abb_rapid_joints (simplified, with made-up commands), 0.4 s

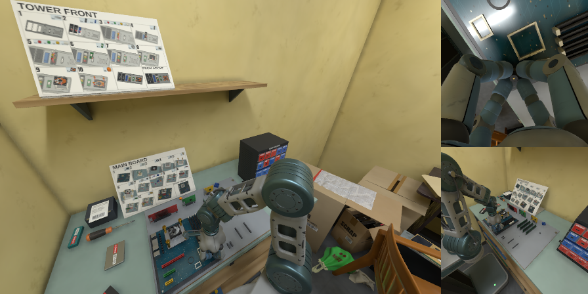R joints 74 -106 5 137 0 38 103, 326 -19 45, 0 0 -100, 34 -94 0, 14, tips 0 -16 157, 16 0 157, 0 17 157, -17 0 158. Torso joints 591. Base. Camera 19 118 740, 76 -44 -48, -50 -87 0
MoveAbsJ [73.9,-106.5,4.6,137.5,0.0,37.9,102.6], v10, fine, tool0;
g_MoveTo 14.3;
Set_thumb [0.0,-15.8,156.5];
Set_index [16.3,0.0,156.9];
Set_middle [0.0,17.4,156.8];
Set_ring [-16.8,0.0,157.6];
Set_torso [590.6];
Set_base [0.0,0.0,0.0];

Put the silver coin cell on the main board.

MoveAbsJ [73.9,-106.5,3.5,137.2,0.0,39.2,102.6], v20, fine, tool0;
g_MoveTo 17.8;
Set_thumb [0.0,-17.9,156.8];
Set_index [18.3,0.0,157.6];
Set_middle [0.0,18.3,156.7];
Set_ring [-18.5,0.0,157.3];
